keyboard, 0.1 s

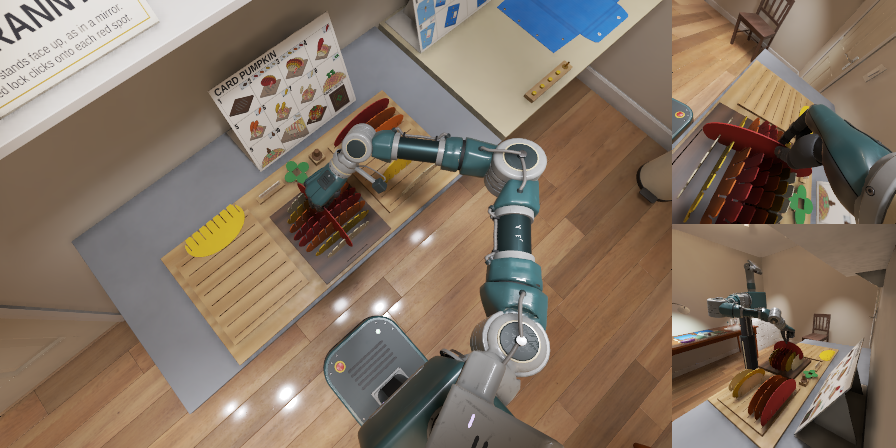R -22 897 310, -5 100 -5, -79 -7 -60, 0, tips 15 40 124, 16 53 126, 6 44 67, -10 41 60, -21 40 54. Base. Camera 1082, 1 96 28, 100 -1 0

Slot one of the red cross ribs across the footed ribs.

> f6
